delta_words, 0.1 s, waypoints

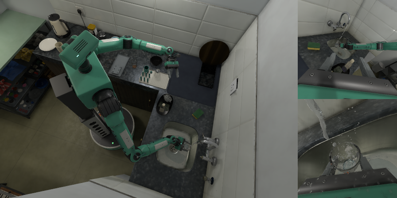R 407 1430 193, 82 54 -22, -37 20 -91, 59. L 245 1050 702, 17 35 -92, -91 -30 -28, 69. Base. Camera 2223, 3 91 42, 100 -4 0

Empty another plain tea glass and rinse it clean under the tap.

R left 1 up 1 away 1 tipaway 1 cw 1 close 10 L left 1 tipaway 0 B500500500
